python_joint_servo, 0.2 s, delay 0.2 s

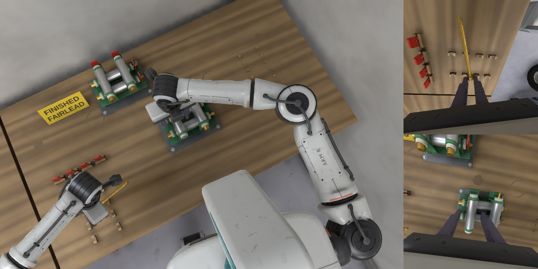R joints 100 -1 -103 66 -76 83 -124, 499 44 107, 0 -1 -100, 15 -99 1, 60. L joints 98 73 -106 129 82 -102 -12, 312 383 76, -12 33 -94, -93 -38 -1, 17. Torso joints 375. Base. Camera 187 57 1128, 23 -7 -97, -32 -95 -1
right.servo_j([1.748, -0.015, -1.794, 1.156, -1.318, 1.444, -2.161])
right.gripper.move(0.060)
left.servo_j([1.717, 1.275, -1.851, 2.245, 1.430, -1.779, -0.216])
left.gripper.move(0.017)
torso.move(0.375)
base.move(0.000, 0.000, 0.000)

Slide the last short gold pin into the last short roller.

right.servo_j([1.829, 0.110, -1.776, 1.294, -1.277, 1.481, -2.152])
left.servo_j([1.710, 1.037, -1.803, 2.225, 1.659, -1.773, 0.301])
left.gripper.move(0.000)
